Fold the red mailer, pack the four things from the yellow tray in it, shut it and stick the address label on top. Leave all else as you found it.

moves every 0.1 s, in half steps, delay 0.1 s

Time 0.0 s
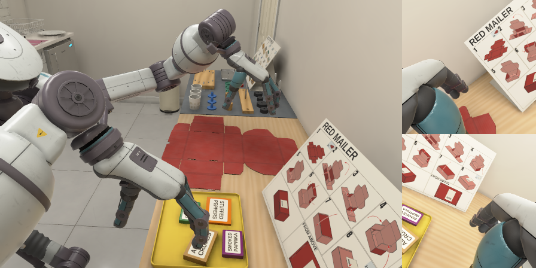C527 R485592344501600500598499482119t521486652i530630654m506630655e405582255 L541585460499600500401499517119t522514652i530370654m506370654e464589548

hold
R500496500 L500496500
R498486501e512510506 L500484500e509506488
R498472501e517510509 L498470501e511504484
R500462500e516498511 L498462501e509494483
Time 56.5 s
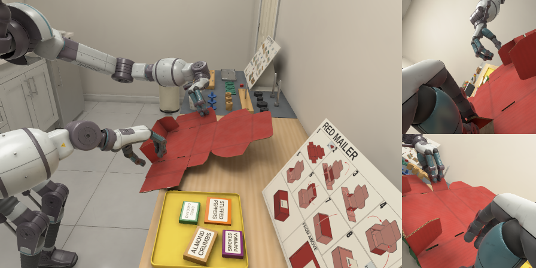C527 R462628455531590530578458546042t521527653i530590654m506589654e341596348 L506625537534572439535550579000t522460652i529441653m506441652e399608631

R530490487484460505500e552474505 L497496500500500490500
R539490488487456503500e557494515 L497500500501500492500
R547488489490454497500 L498498501
R558490491497452492500 L498498501500500497500
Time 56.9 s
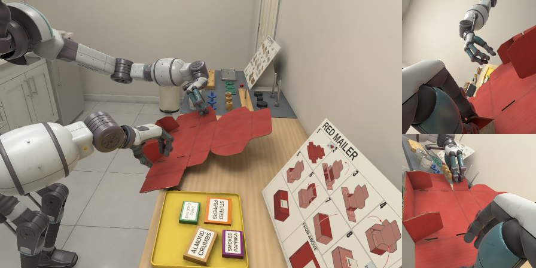C527 R469626452521594527560466573042t521527653i530589654m506589654e352591349 L505624536538569439538549579000t522460652i529441653m507442652e398609632

R568492490503450488500
R580494492511452481500 L501500502499500498500
R590496492519454478500
R594502491522454476500
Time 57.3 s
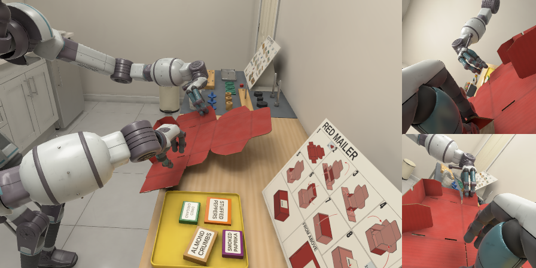C527 R484623450520590539526457586042t521527653i530589654m506589654e366600359 L505624537539569439538549579000t522460652i529441653m507442652e397609632

R592502492523456475500e603536595
R562502498515472483500
L500500500
hold
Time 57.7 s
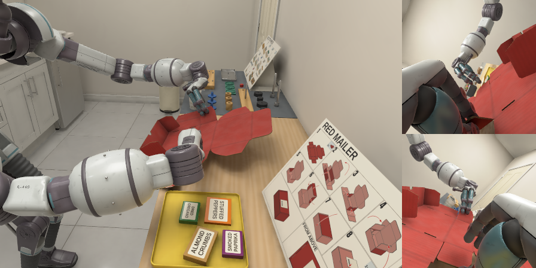C527 R500623449520580557496443582042t521527653i530589654m506589654e385608376 L506624537538569439538549578000t522460652i529441653m507442652e397609632

hold
R500500500500500500500
hold
L503504500
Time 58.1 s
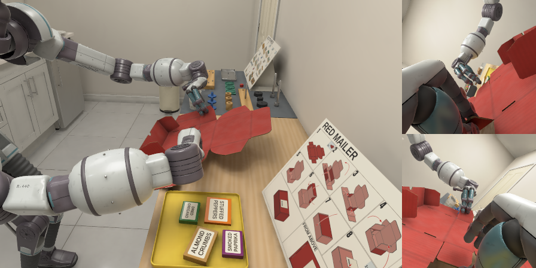C527 R499623449521580556496443582042t521527653i530589654m506589654e385608377 L505624537539569438538549578000t522460652i529441653m507442652e397610632

L503502500
hold
hold
hold
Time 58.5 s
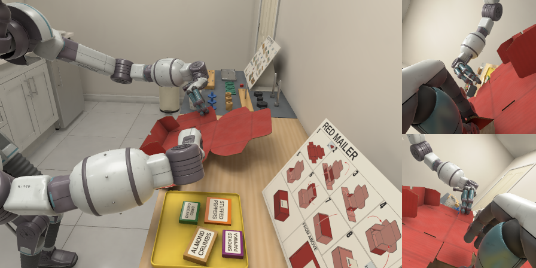C527 R499623450520580556496443582042t521527653i530589654m506589654e386608377 L506624537539569438538549578000t522460652i529441653m507442652e398610632

R495520506497506487500 Lt500482495m500505497
R491536514497510472500
R489538521497510470500
R493528528497508477500
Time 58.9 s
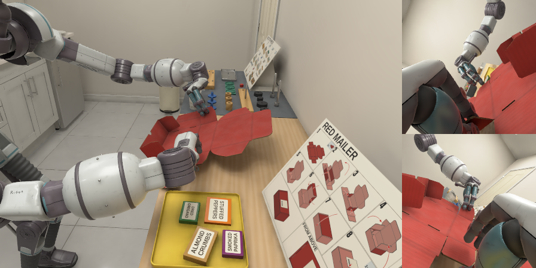C527 R499628451533578554493445583042t521527653i530589654m506589654e381611375 L506624537539569438538549578000t521460652i529442653m506442651e398610632

R500518540499504486500
R505508546500502493500e503510510 L501502502
R500490540
R493474523
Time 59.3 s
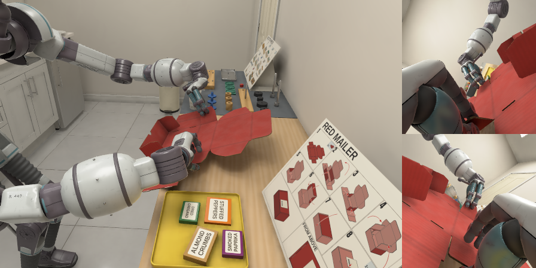C527 R499630460542575551491447584042t521527653i530589654m506589654e377616376 L506624537539569438538549578000t521460653i529442653m506442651e397610632

R487462513
R486460505
R491474504
hold
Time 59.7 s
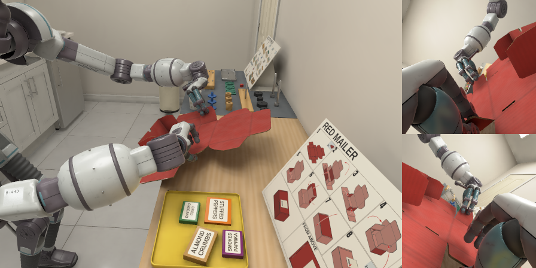C527 R497623462542575551491447584043t521526653i530589654m506589654e377614375 L506624537539569438538549578000t521460653i529442653m506442651e397610632

hold
hold
Rt500500501i500499500m500499500
Rt500499500i500496500m500495500
hold
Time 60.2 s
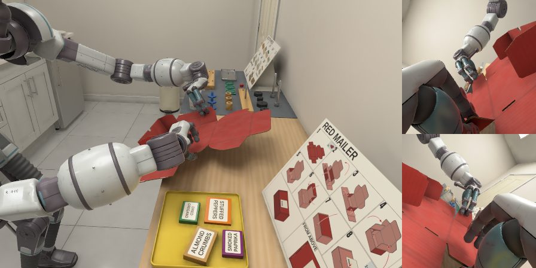C527 R497623462542575552491447584043t521526653i530589654m506589654e377614374 L506624537539569439538549579000t521460653i529442653m506443651e397610632

Ri500496500m500495500
Ri500496500m500495500
Ri500496500m500495500
Ri500496500m500495500
